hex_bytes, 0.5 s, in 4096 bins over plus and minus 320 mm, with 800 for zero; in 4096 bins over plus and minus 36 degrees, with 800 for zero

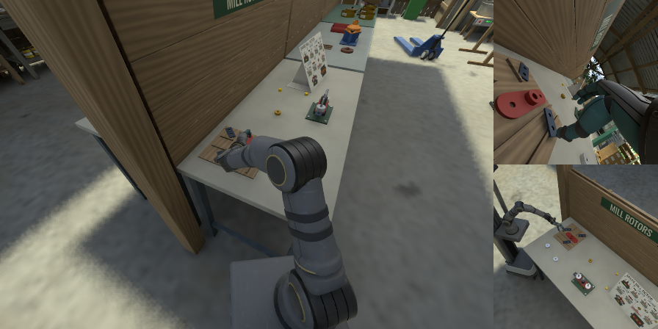R 1 553 604, 29 81 50, 13 -55 82, 59, tips 13 3 104, 17 75 105, 3 75 106. Base. Head -6 49. Camera 670, 0 75 66, 100 0 0

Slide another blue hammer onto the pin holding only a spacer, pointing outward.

801801803800800800465800800800800800800800800800882A4C678800800
